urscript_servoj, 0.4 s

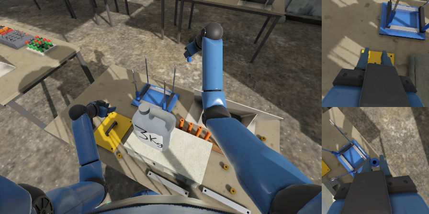R joints -2 50 80 10 -93 -29, 779 -147 373, 59 20 -78, 52 -83 18, 25. L joints 21 7 105 30 -78 -47, 590 292 148, 64 -28 -71, -46 -89 -7, 38. Torso joints 634. Base. Head 0 54. Camera 103 0 830, 58 0 -81, 0 -100 0
servoj([-0.0422, 0.8689, 1.4015, 0.1783, -1.6174, -0.5113]) # right
rq_move(187) # right
servoj([0.3602, 0.1288, 1.8254, 0.5197, -1.3698, -0.8158]) # left
rq_move(152) # left
set_torso([0.634])
set_base([0.000, 0.000, 0.0000])
set_head([0.0009, 0.9481])

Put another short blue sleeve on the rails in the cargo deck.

servoj([-0.1335, 0.8576, 1.3822, 0.0373, -1.5534, -0.1783]) # right
rq_move(255) # right
